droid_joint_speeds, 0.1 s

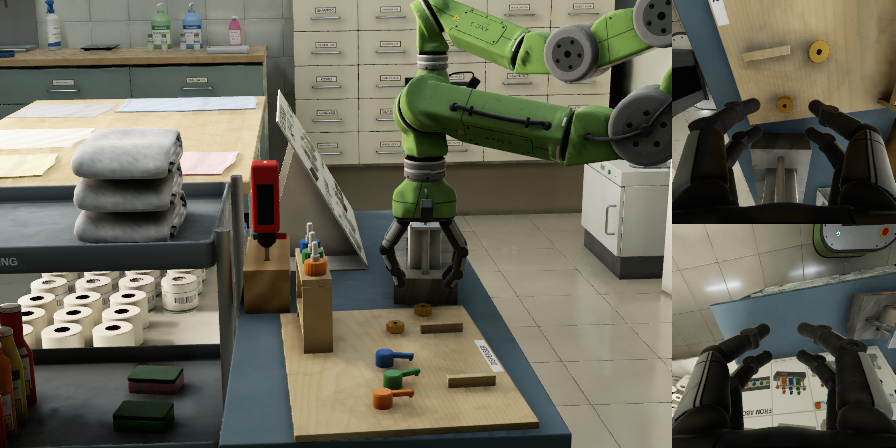R joints 34 -13 68 52 128 137 4, 432 -435 171, 0 0 -100, 0 100 0, 30, tips 18 -23 147, 18 23 147, -18 23 147, -18 -23 147. L joints -19 -16 48 66 138 122 -22, 441 74 69, 0 0 -100, 100 2 0, 53, tips 18 35 146, 18 -35 147, -18 -34 146, -18 35 146. Torso joints 791. Base. Camera 433 1471 519, 9 -96 -26, -100 -9 -1

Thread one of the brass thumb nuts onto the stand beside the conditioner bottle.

[0.00, 0.00, 0.00, 0.00, 0.00, 0.00, 0.00, 0.76, 0.000, 0.000, 0.000, 0.000, 0.000, 0.000, 0.000, 0.000, 0.000, 0.000, 0.000, 0.000, 0.02, 0.20, -0.39, -0.12, 0.27, -0.47, 0.25, 0.64, 0.000, -0.053, 0.000, 0.000, 0.063, 0.000, 0.000, 0.053, 0.000, 0.000, -0.053, 0.000, -0.001, 0.000, 0.000, 0.00]
